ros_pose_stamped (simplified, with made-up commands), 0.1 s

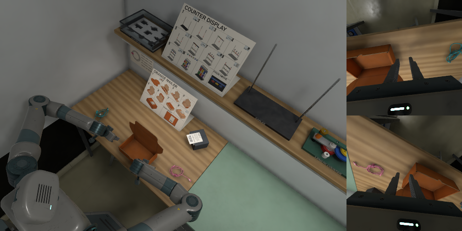R 569 -40 916, 43 6 -90, -30 95 -8, 34. L 569 273 922, 40 1 -92, 0 100 1, 34. Base. Camera 145 -397 2308, 49 30 -82, 64 -76 11
right_pose: {position: {x: 0.5691, y: -0.0401, z: 0.9159}, orientation: {x: -0.156, y: 0.963, z: -0.006, w: 0.221}}
right_gripper: {position: 0.0343}
left_pose: {position: {x: 0.5688, y: 0.2731, z: 0.9218}, orientation: {x: 0.002, y: 0.979, z: 0.004, w: 0.205}}
left_gripper: {position: 0.0339}
base: {forward: 0.0000, left: 0.0000, turn_left: 0.000}

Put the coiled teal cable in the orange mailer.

right_pose: {position: {x: 0.5798, y: -0.0819, z: 0.9223}, orientation: {x: -0.343, y: 0.923, z: -0.002, w: 0.173}}
left_pose: {position: {x: 0.5843, y: 0.3317, z: 0.9284}, orientation: {x: 0.001, y: 0.991, z: 0.000, w: 0.134}}
base: {forward: 0.0000, left: 0.0001, turn_left: 0.000}
